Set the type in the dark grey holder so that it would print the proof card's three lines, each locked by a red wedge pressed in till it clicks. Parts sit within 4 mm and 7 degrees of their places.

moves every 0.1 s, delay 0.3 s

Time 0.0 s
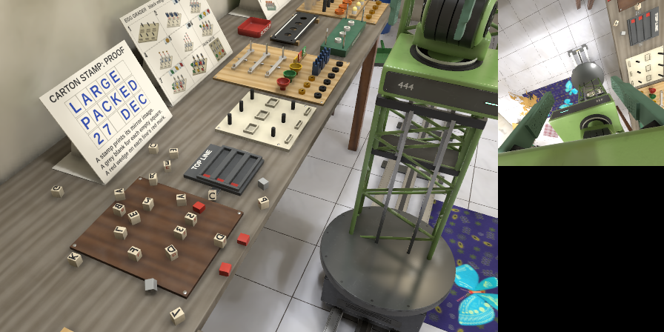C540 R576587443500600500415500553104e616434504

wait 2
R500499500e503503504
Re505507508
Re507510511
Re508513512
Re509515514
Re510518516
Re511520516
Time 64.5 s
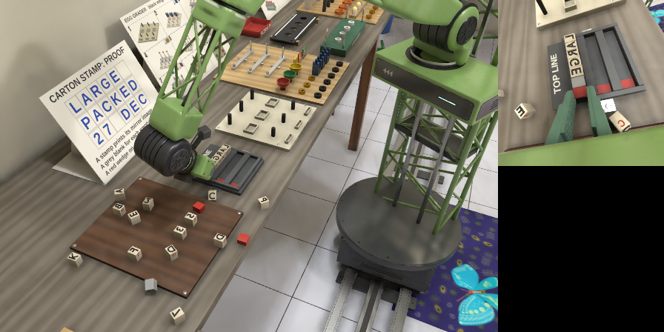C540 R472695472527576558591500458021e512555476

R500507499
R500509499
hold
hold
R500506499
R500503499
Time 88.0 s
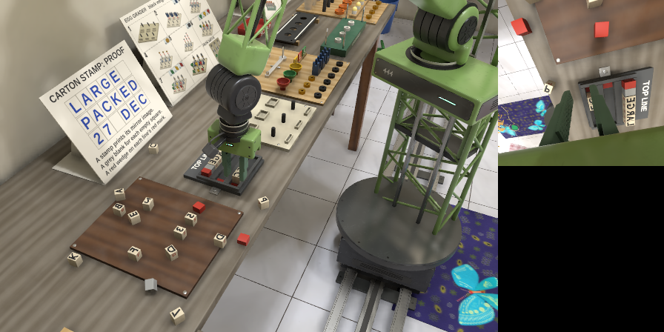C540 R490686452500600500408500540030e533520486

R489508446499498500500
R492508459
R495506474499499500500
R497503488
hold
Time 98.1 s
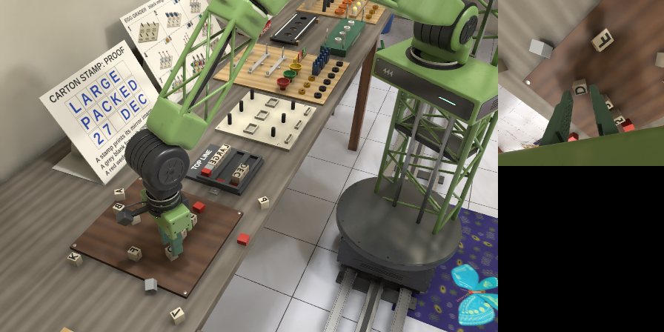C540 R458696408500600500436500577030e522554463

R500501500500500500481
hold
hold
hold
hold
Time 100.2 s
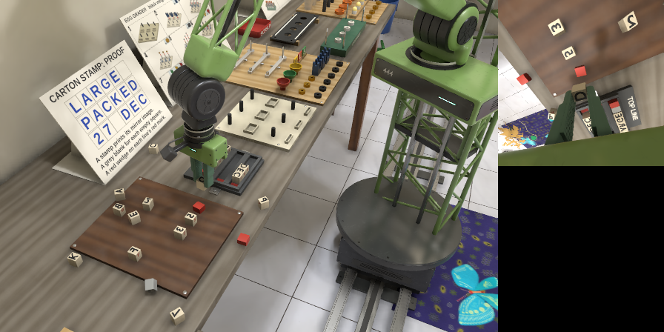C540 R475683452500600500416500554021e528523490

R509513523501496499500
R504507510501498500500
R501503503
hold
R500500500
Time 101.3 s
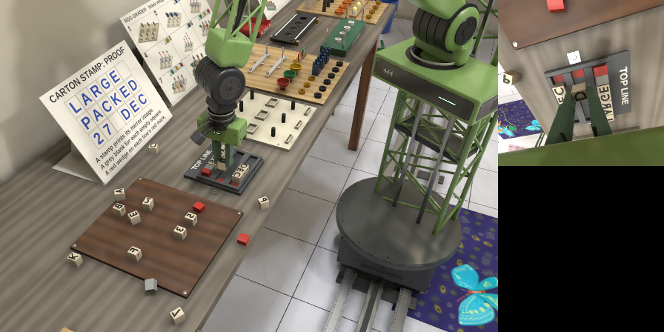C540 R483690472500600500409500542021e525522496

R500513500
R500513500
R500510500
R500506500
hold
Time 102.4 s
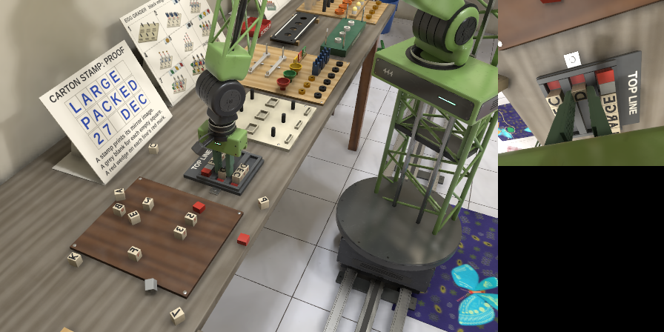C540 R483698472500600500409500542022e521528494

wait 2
R500494500
R499488500
R497480498500503500500
R494476495500508500500
R485479488500519500500
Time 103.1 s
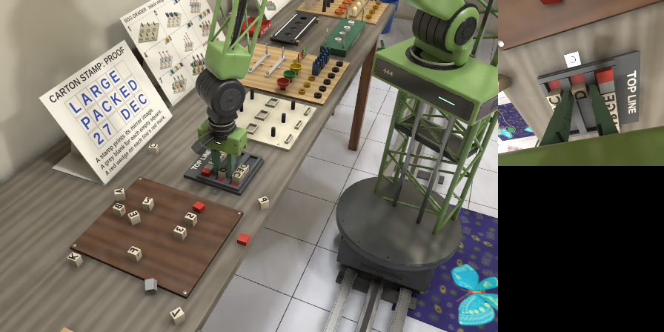C540 R483696472500600500409500542029e522526495

R476485481500529500500
R469493476500536500500
R468495474500539500500
R467497473500540500500
R467499473500540500500
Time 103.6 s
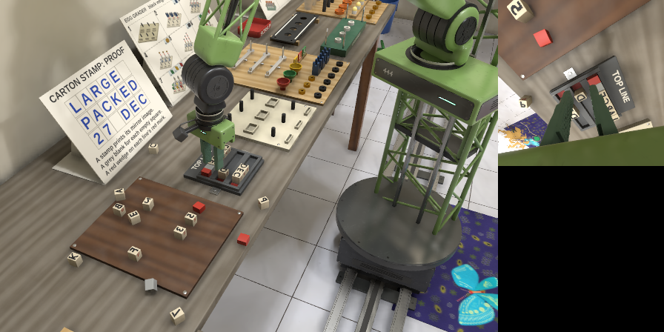C540 R473686464500600500433500575029e524524495

R467500474500540500500
R467500475500540501500
R466502474500540501500
R467502474499540501500
R467504474499540500500
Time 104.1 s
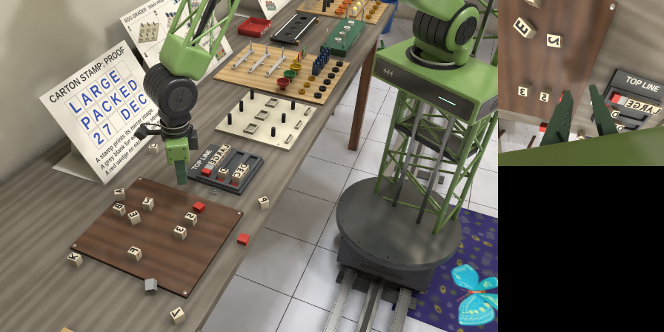C540 R456685450500600501501499600029e519534489

R466506474500540500500
R466510473500540501500
R473510478500533501500
R482506485500523501500
R491503493499512501500
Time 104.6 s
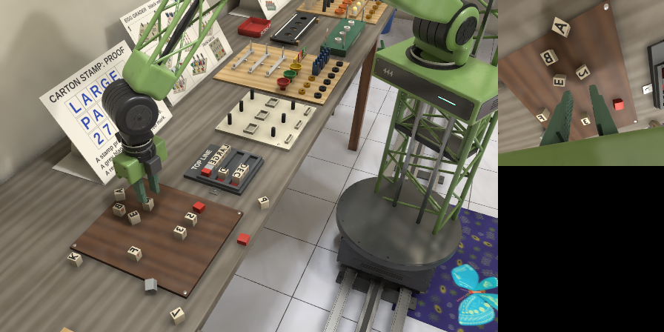C540 R438688436501600501569499573029e511549483

R497501497
R499500500
R500500500500500500500
hold
hold
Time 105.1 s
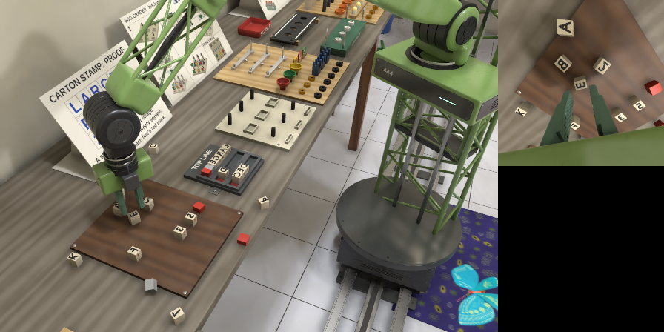C540 R433690432500600500583500556029e509555481

hold
R500504500
R500509500
R500515500500499500500
R500518500
R500517500
R500512500
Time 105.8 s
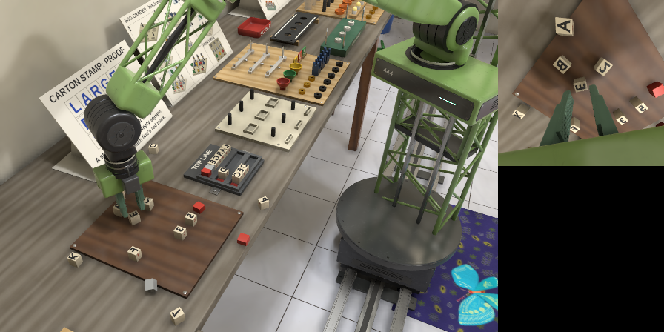C540 R433693432500600500583500556029e508557480

R500505500
hold
R500500500500500500482
hold
hold
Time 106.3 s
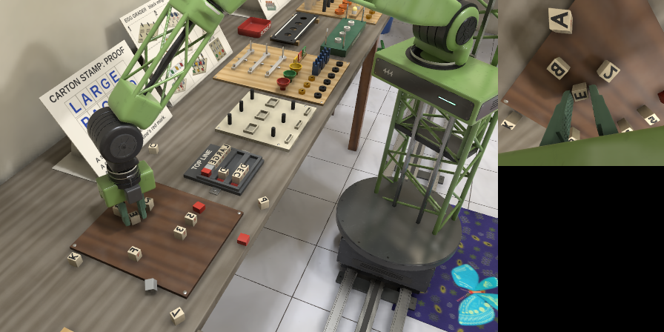C540 R433699432500600500582500557029e507560479

hold
hold
hold
R500494500
R501488500
R503478502500497500500
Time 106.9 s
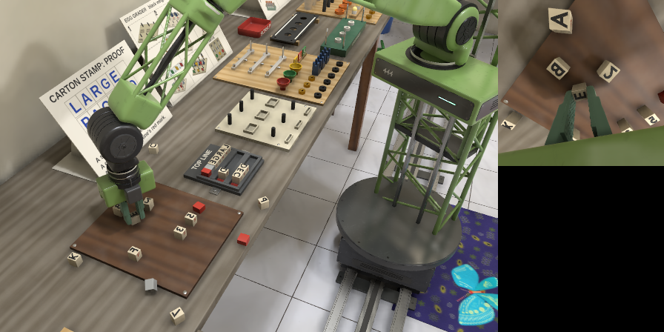C540 R433699432500600500582500557021e507560479

R507473506500492500500
R516473514500481500500
R526477522500471500500
R532484527500464499500
R534489529501461499500
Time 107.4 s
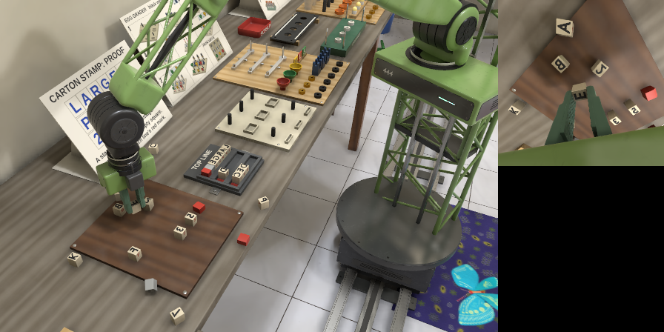C540 R435689433500600500577500564021e509554481

R534495530501460500500
R535497530500460500500
R535498530500460499500
R535500529501460499500
R535501529501460500500
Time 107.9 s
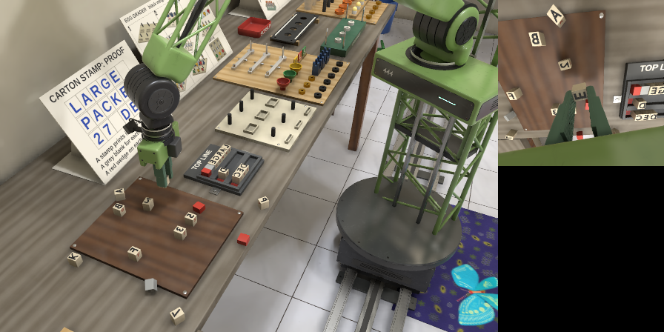C540 R452683448499600500519500598021e518535489

R535502529500460500500
R534504529500460499500
R534509529501460499500
R534514529501461500500
R528515524500468500500
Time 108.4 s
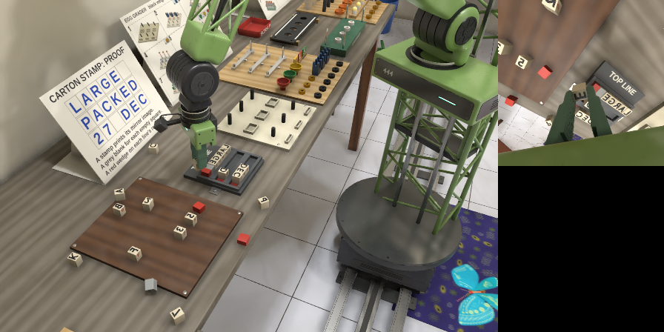C540 R473683466500600499442500581021e525522497

R519513516500478500500
R510508509500488499500
R504503503
R501501501500499500500
hold
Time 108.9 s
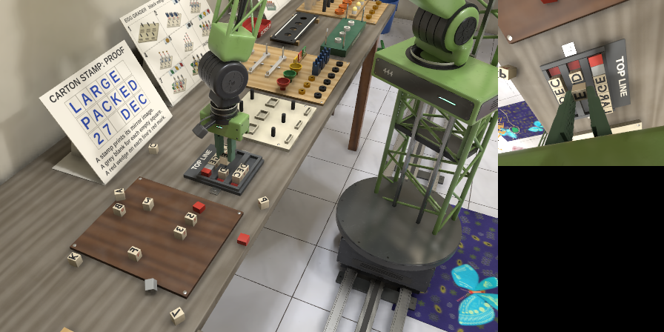C540 R485690476499600500410500544021e525520499

hold
hold
R499502499
R499504499
R500509499
R500512500
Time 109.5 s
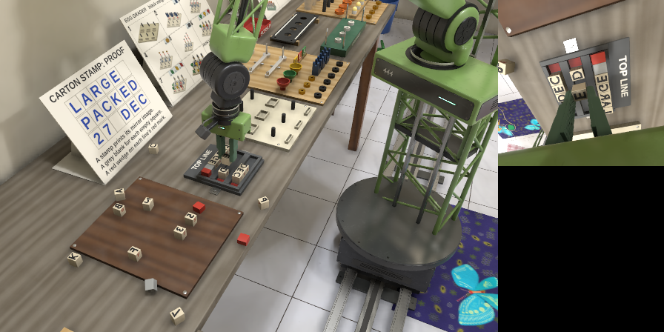C540 R485690477500600500409500542021e525521499

R499514499
R499512499
R500509499
R500506500
R500503500
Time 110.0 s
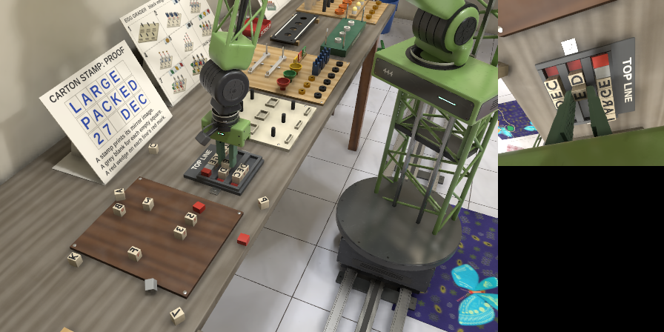C540 R485696476500600500409500542021e521525497

hold
hold
R500500500500500500510
R500500500500500500509
hold
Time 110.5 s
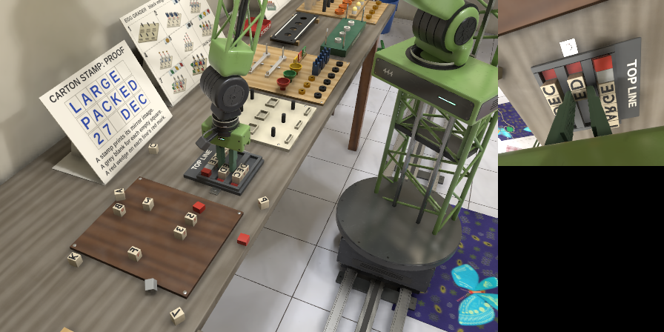C540 R485698476500600500409500542021e520527496

hold
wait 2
R500495500
R500488500
R497480497
R492476493
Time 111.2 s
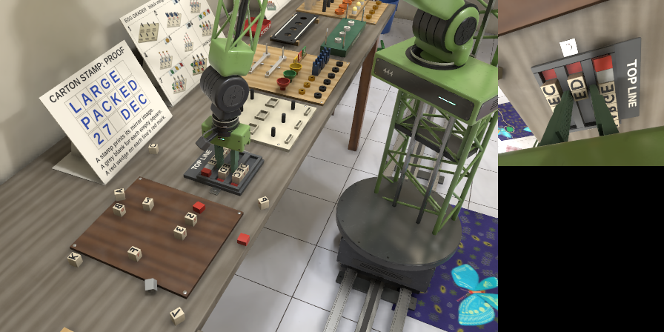C540 R485698476500600500409500542030e520527496

R481479483
R470486473500499500500
R460493464
R456495460500499500500
R454496458500499500500
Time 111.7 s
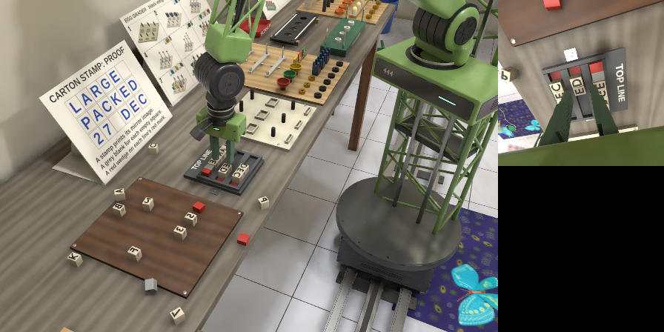C540 R479687471500600500409500542030e524522497

R454498458500499500500
R454499458
R453500458500499501500
R453501458
R453501458499499501500
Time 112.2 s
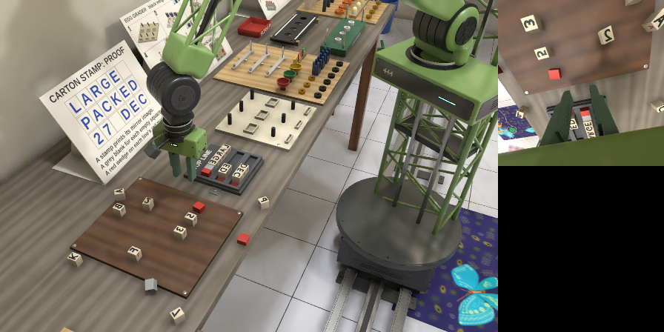C540 R456685449501600500409500540030e518536488

R454502458499498500500
R454503458
R455505459
R457507462499499501500
R462509467
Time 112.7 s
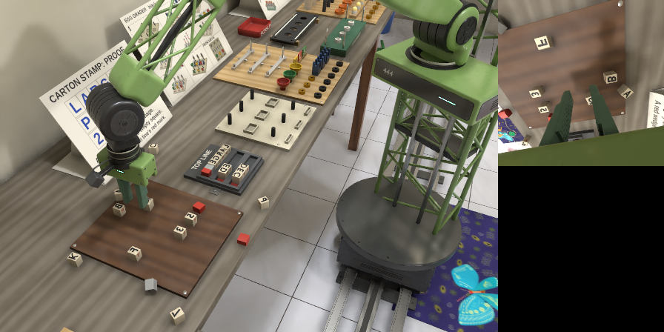C540 R434685429501600500408500539030e511553480

R467512471
R471512474500499501500
R477512479
R483510485
R491505492499500501500
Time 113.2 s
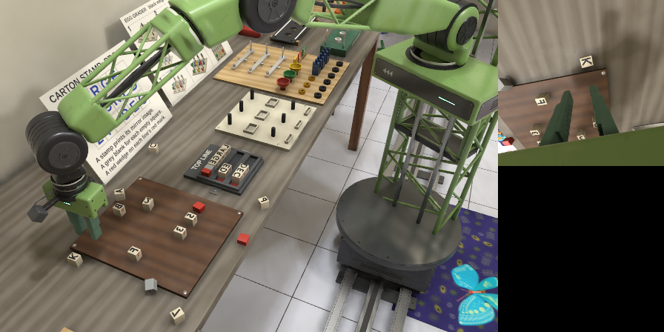C540 R412689408501600500407501537030e500591469

hold
hold
hold
hold
hold
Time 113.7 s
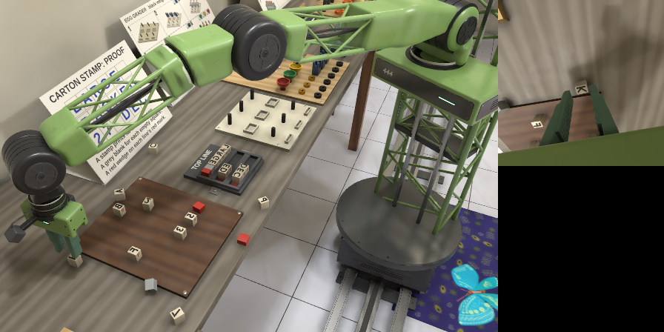C540 R406692403500600500407500537030e498603467

hold
hold
R500504500
R500509500
R499516500
R499519500
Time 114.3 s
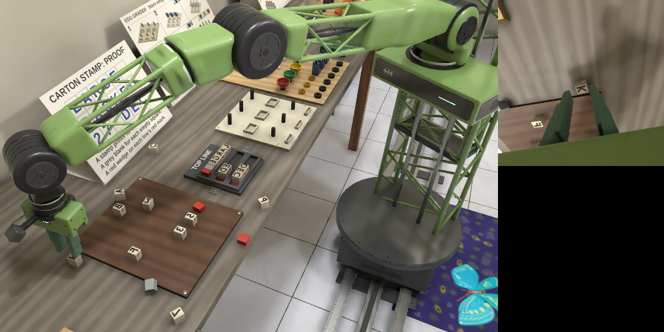C540 R406692403500600500407500537030e498603467

R500517500
R500511500
hold
R500502500
R500500500500500500481
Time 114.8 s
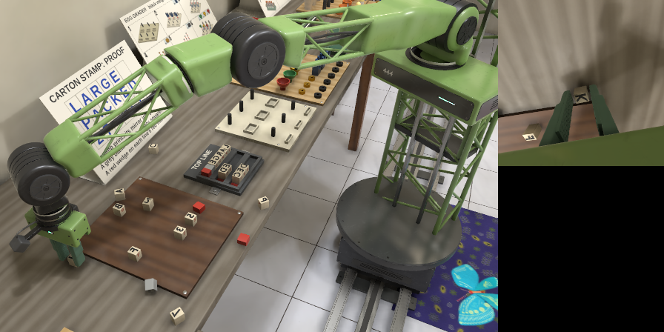C540 R406700403500600500407500537030e498608467

hold
hold
hold
hold
hold
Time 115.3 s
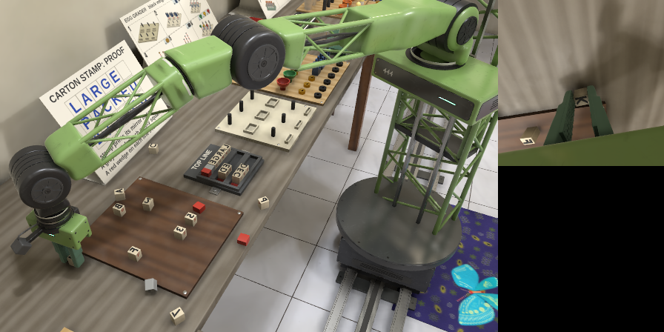C540 R406701403500600500407500537022e498609467

R500496500
R500491500
R500482500
R500477500
R500473500
R500475500
